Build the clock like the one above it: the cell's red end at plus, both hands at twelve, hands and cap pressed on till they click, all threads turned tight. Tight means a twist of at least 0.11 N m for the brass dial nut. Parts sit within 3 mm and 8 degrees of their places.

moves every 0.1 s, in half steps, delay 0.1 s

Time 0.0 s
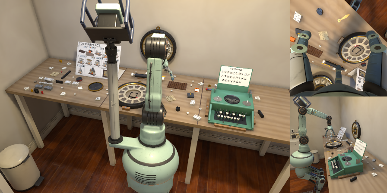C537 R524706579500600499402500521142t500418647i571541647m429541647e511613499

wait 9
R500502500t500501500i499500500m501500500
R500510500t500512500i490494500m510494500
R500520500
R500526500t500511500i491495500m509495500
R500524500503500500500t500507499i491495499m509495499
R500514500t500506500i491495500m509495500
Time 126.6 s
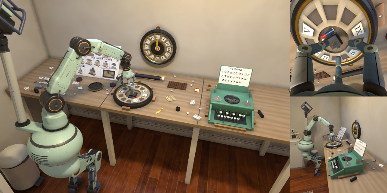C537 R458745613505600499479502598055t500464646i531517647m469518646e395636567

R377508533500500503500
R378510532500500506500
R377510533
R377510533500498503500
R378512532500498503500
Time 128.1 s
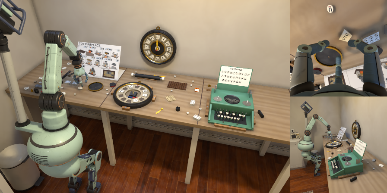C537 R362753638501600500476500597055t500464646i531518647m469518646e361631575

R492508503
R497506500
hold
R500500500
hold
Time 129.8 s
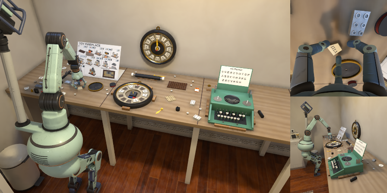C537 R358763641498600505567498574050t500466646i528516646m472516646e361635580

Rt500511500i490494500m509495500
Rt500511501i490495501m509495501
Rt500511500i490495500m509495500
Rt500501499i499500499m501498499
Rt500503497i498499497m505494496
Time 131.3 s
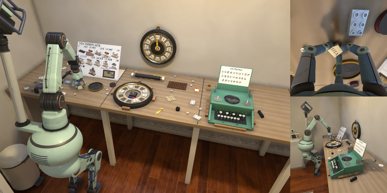C537 R358762641498600505569497573028t500474647i513508644m478515647e361635580

R531450487500516500500
R556464478497530500500
R585480467497544500500
R604494458497554500500
R613500454499558501500
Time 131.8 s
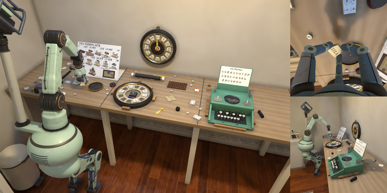C537 R370751637499600505583498556028t500474647i513508644m478515647e364628571

R617500453499560499500
R616500454499560499500
R614500453499560499500
R614500453499560499500
R614500453500560497500
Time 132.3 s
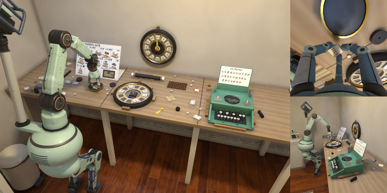C537 R401751624501600504600499503028t500474647i513508644m478515647e374627566

R614500453500560497500
R617500453500560497500
R616500454500560497500
R613502454500558497500
R596506461500550497500m506490497
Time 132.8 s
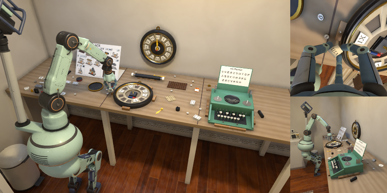C537 R432751612503600503586499449028t500474647i513508644m478515647e386629564

R578512469500542497500
R549518482500526497500
R525524490500512500500
R508520497500504500500
R501514501
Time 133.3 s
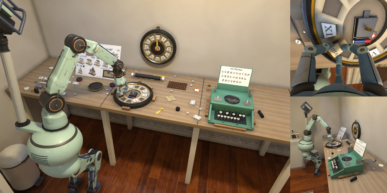C537 R450755604504600501565498424029t500474647i513508644m478514647e395634565

R499506501
hold
hold
hold
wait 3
R501504501497498506500t500506498i501500501m506491497
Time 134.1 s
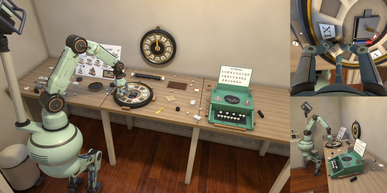C537 R450757604505600501565498424029t500474647i513508644m478514647e396635565

R500506503496496513500m505492497
R500508503496494516500t500505498
R501508501498494514500i501501500m505493497
R500508500i501501500
R500508500500500503500m504493498
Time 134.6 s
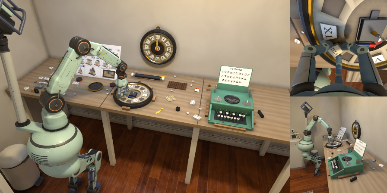C537 R450759605494600499568503427030t500474647i514508644m478514647e400639567

R501506501
R506502503i501500500
R507502501m504494498
R506502500500500497500t500504499m504496498
Rt500501500m502499500
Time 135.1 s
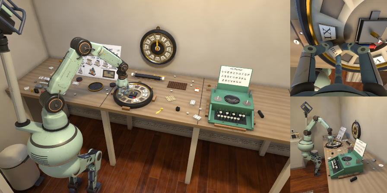C537 R451759605494600499568503426031t500474647i516509645m476513647e401640567

Rt500499500i500501500m500501500
Rt500497500i502502500m497502500
Rt500495500i504503500m495503500
Rt500495499i509505501m495503500
Ri509505501m495502500
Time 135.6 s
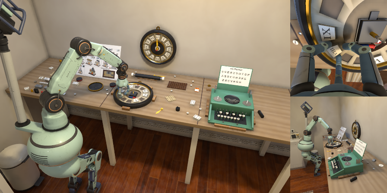C537 R451759605495600499568503426037t500470647i518511644m475515646e401640567

Ri507504501
R500500500t500501500i504502501m496501500
R500494500
R500484500t500497500i506503501m493503500
R500474500m498502500
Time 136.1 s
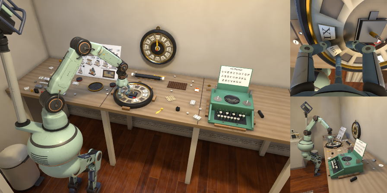C537 R451758605495600499568503426049t500468646i527515646m469517646e400639567

R500468500t500496500m500501500
R500472500
R500482500
R500492500
hold
